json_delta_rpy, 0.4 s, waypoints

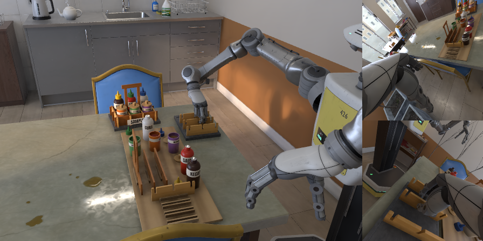R 475 -498 57, -4 12 -99, -17 98 13, 9, tips 17 38 133, 26 63 135, 7 63 134, -11 46 61. L 453 399 351, 0 0 -100, -91 42 0, 104, tips 9 10 133, 25 -112 135, 7 -113 135, -11 -113 131. Base. Camera 694 829 763, -8 -88 -47, -100 8 1

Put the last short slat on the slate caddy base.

{"right": {"position": {"x": -0.1, "y": -0.4, "z": 8.0}, "rotation": {"roll": -0.3, "pitch": -0.2, "yaw": 0.5}, "grip": 0.15, "thumb": {"thumb_x": -0.7, "thumb_y": -4.0, "thumb_z": 0.6}, "index": {"index_x": 0.0, "index_y": 3.0, "index_z": 0.0}, "middle": {"middle_x": 0.0, "middle_y": 3.0, "middle_z": 1.0}, "ring": {"ring_x": 0.0, "ring_y": -3.0, "ring_z": 9.4}}, "left": {"position": {"x": 0.0, "y": 0.6, "z": -0.2}}, "base": {"forward": 0.1, "left": 0.3, "turn_left": 0.0}}
